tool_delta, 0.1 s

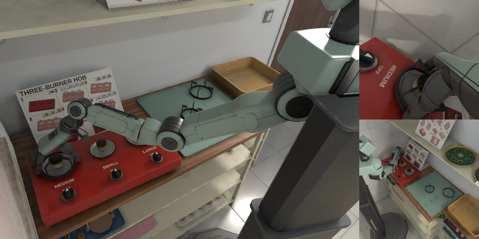R -407 815 630, -1 100 0, -89 -1 -45, 115, tips 19 -15 146, 27 127 148, 5 128 149, -16 122 146. Base. Camera 909, 6 65 76, 100 -9 0

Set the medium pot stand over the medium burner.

R500500505500500500493t499519504i499489503m500494500r500498500
